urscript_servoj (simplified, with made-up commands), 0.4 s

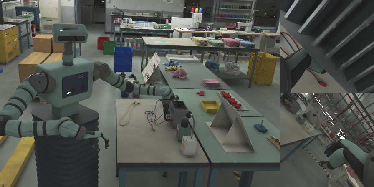R joints 37 64 -37 113 83 -36 4, 501 -168 200, 30 30 -90, 58 70 42, 25, tips 12 21 104, 18 59 105, 4 58 105. L joints 3 54 22 69 101 -107 145, 375 590 54, 61 -55 -57, 45 -34 82, 8, tips 12 -30 104, 18 -51 105, 4 -51 105. Torso joints 294. Base. Camera 1364 -968 914, -59 73 -34, 76 64 5
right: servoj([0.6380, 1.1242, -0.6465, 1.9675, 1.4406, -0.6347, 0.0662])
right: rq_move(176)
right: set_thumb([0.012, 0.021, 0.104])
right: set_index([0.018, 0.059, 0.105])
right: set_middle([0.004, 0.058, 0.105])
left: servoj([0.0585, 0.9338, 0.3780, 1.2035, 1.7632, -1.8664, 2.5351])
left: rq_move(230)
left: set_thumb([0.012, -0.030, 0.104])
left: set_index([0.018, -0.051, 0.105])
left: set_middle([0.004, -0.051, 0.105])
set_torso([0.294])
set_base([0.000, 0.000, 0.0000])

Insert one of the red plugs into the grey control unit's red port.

right: servoj([0.6406, 1.1215, -0.6482, 1.9647, 1.4402, -0.6368, 0.0670])
right: set_thumb([0.013, 0.020, 0.104])
right: set_middle([0.004, 0.059, 0.105])
left: servoj([0.0837, 0.9403, 0.3709, 1.1725, 1.7603, -1.8674, 2.5236])
left: rq_move(255)
left: set_thumb([0.022, -0.075, 0.068])
left: set_index([0.016, -0.017, 0.083])
left: set_middle([0.004, -0.033, 0.095])
set_base([0.000, 0.000, -0.0001])
